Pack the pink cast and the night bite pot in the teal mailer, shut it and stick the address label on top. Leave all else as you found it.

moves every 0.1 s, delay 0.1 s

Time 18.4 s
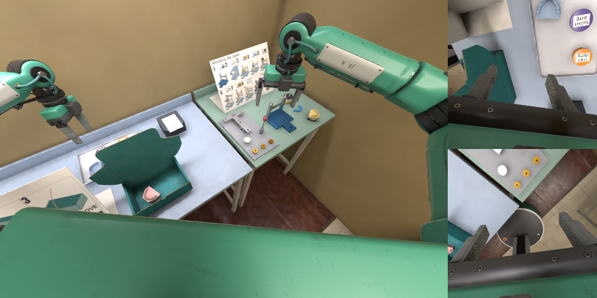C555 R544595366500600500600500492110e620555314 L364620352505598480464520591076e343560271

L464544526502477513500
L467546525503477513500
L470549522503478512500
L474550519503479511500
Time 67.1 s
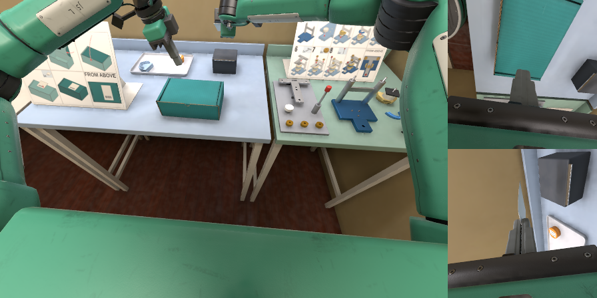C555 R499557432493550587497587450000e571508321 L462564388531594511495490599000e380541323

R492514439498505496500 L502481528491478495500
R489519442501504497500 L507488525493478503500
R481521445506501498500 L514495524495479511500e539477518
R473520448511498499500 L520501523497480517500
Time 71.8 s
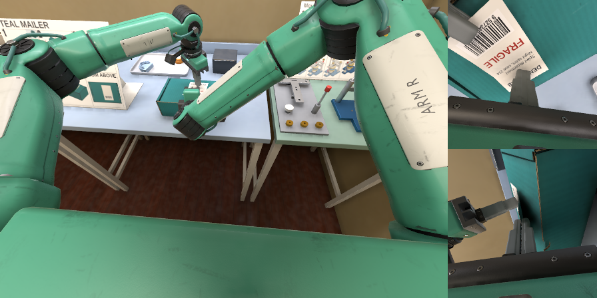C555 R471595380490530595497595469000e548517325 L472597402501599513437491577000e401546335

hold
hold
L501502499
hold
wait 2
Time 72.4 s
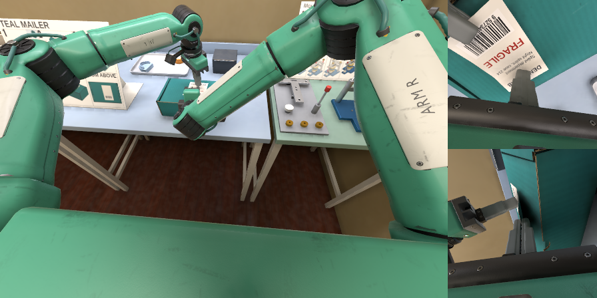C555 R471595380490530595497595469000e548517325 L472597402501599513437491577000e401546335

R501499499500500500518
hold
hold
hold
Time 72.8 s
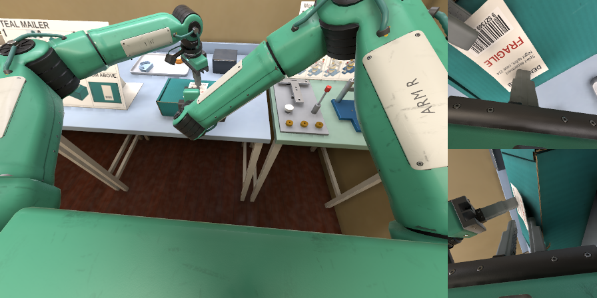C555 R471595380490530595497595469018e548517325 L472597402501599513437491577000e401546335

R501498496
R502497490
R502494481
R503491470499499501500
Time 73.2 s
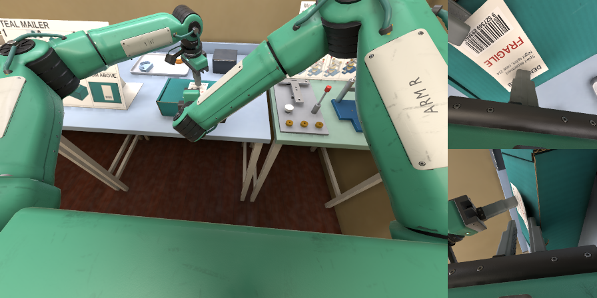C555 R472594376490530595497595469018e548516324 L472597402501599513437491577000e401546335

R500496465498499500482e498491496
R495507466496498499500
R490518476495498497500
R492526489496500495500
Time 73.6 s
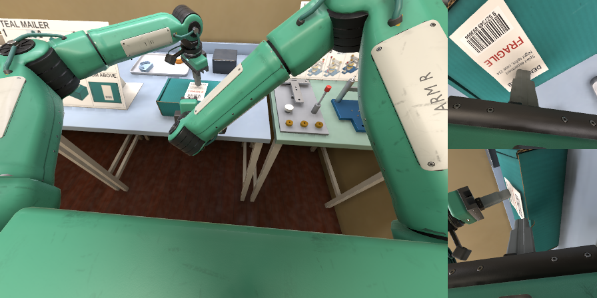C555 R470596363488536593499593464000e545515324 L472597402501599513437491577000e401546335

R496524502498501495500 L501503499
R499514513
R502505517500501499500
R504500515 L501502499
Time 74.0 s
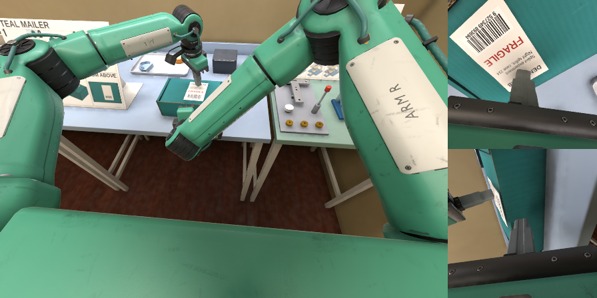C555 R469604367491538592503593463000e542520325 L472597402501599513437491577000e401546335

R502499510
hold
R501499500
hold
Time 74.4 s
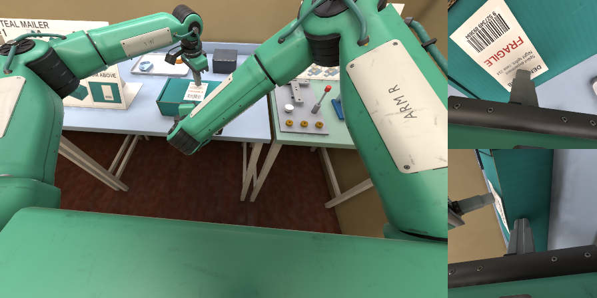C555 R469604370491538592503593462000e543520325 L472597402501599513437491577000e401546335

hold
L501502497
L500503492
L499503485
L498504480
L498505478
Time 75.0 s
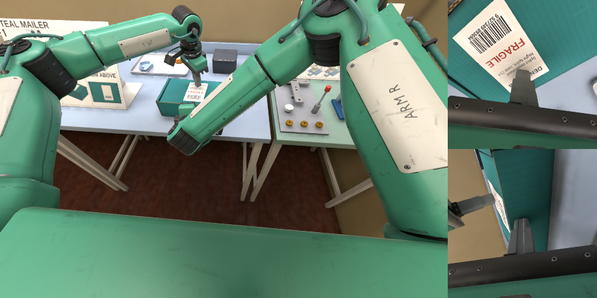C555 R469604369491538592503593462000e543520325 L472597399501599513437490577000e398546334

L498505477
L498505477
L498506477
L498506476
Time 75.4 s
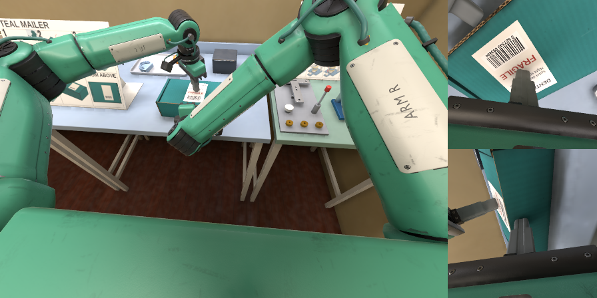C555 R469604369491538592503593462000e543520325 L471598391501599514437490577000e393546332

L498506476
L498506478
L498506480
L499506484
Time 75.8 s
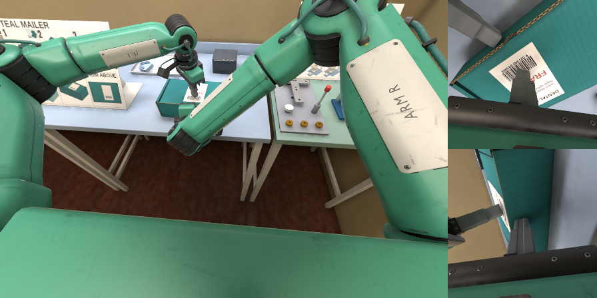C555 R469604369491538592503593462000e543520325 L470598384501599514437490577000e389546330

hold
hold
hold
L500505496
R501498500 L500502496
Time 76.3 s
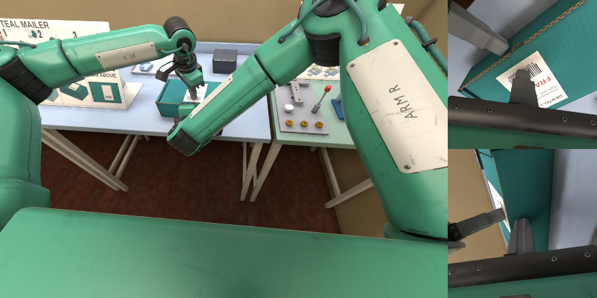C555 R469604369491538592503593462000e543520325 L470598381501599514437490577000e389546329

R500498495 L500496496
R499496486500500500510e496496498 L500484497499500500510
R498494473500499500508e492493496 L500468499500500500509
R497491467500500500525 L501459499500500500530
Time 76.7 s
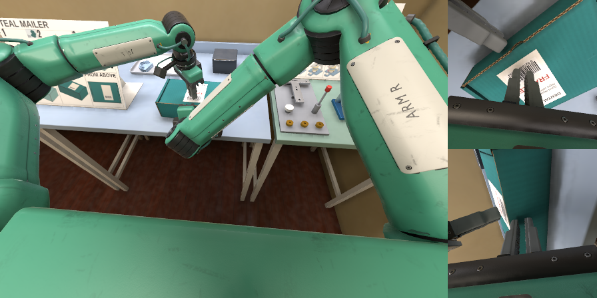C555 R469603363491538592503592462007e541518324 L470592380501599513437491578008e389543329

R497489469500500500500 L501457499
R497486473500500500537 L501457500500500501540
R498484475 L501458500500500501527
R498484478501500500504 L502465499500500500511
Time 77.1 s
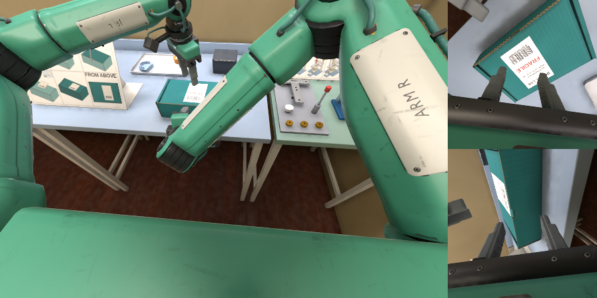C555 R467597351491538592504592462057e539515322 L470574381501599513438490578058e391535329

R499487484 L501475499
R500492491 L501486499
hold
hold
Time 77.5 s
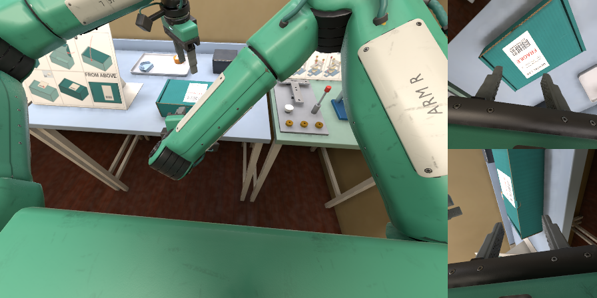C555 R467594347491538592504593463059e538513321 L470567381501599513438491578060e392532329

hold
hold
hold
hold
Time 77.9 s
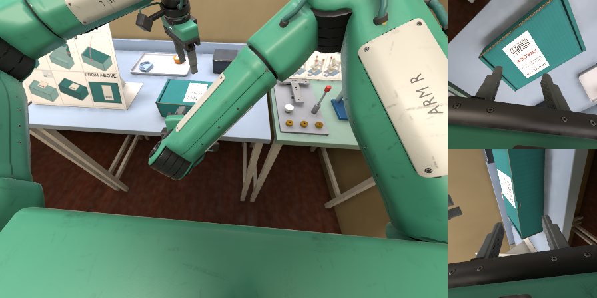C555 R467594347491537592504593463059e538513321 L470567381501599513438491578060e392532329

hold
hold
hold
hold
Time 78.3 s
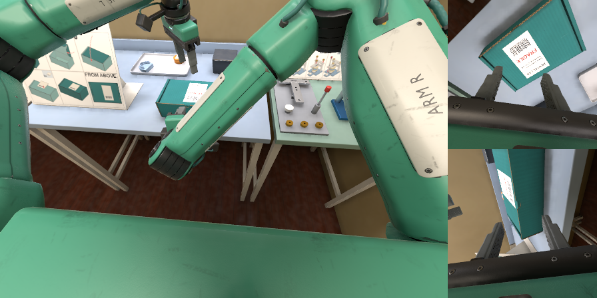C555 R467594347491537592504593463059e538513321 L470567381501599513438491578060e392532329

done
